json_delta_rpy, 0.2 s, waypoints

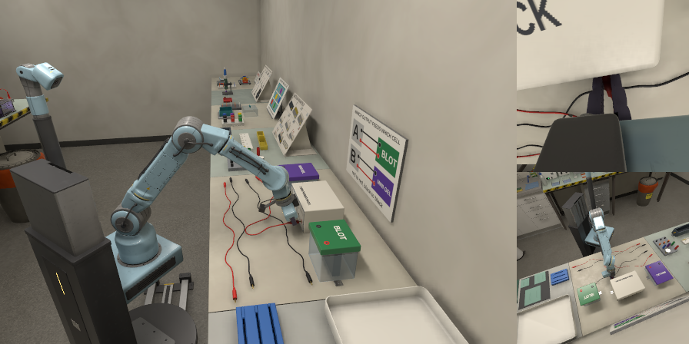R 399 -493 42, 23 -26 -94, -75 -66 0, 11. Base. Camera -526 -983 749, 74 51 -44, 56 -83 -2

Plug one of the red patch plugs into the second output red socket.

{"arm": {"position": {"x": 9.3, "y": -11.8, "z": -0.5}, "grip": 0.00}, "base": {"forward": -0.1, "left": -0.1, "turn_left": 0.0}}
